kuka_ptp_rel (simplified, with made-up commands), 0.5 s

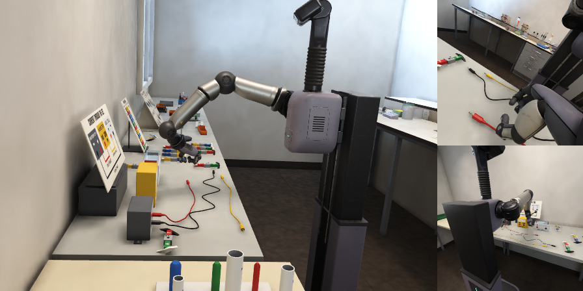R joints 110 8 17 69 144 88 29, 466 -222 108, 2 -42 -91, -100 -3 0, 12, tips 14 22 90, 14 57 91, 5 37 62, -8 34 55. Torso joints 827. Base. Camera 545 1396 568, -12 -97 -23, -99 11 6

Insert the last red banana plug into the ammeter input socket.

PTP_REL {A1 -0.11, A2 0.00, A3 0.00, A4 -0.18, A5 0.00, A6 0.06, A7 -0.09}
GRIP(12.1)
SET_base({forward 4.3, left -30.0, turn_left -0.78})
